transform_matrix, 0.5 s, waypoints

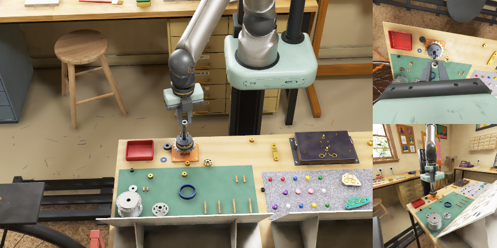R 427 -272 163, 1 0 -100, -23 97 0, 16. Base. Camera 1534 -255 1266, -70 -1 -71, 2 100 -3
matrix: -0.972 -0.235 0.006 0.427 -0.235 0.972 -0.003 -0.272 -0.006 -0.004 -1.000 0.163; gripper: 0.016
base: 0.000 0.000 0.000

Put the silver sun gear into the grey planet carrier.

matrix: -0.981 -0.196 0.005 0.420 -0.196 0.981 -0.003 -0.275 -0.005 -0.004 -1.000 0.155; gripper: 0.010
